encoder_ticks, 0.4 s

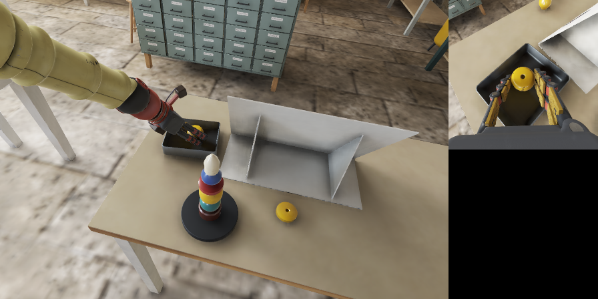R joints 21 54 22 60 -61 18 -99, 824 -392 39, 41 -45 -79, -74 -67 0, 53. Torso joints 257. Camera 255 -461 604, 67 -4 -74, 1 -100 6
2292,2664,2296,2731,1358,2256,918,53,257

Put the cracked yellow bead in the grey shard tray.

2291,2665,2295,2731,1359,2256,917,69,257
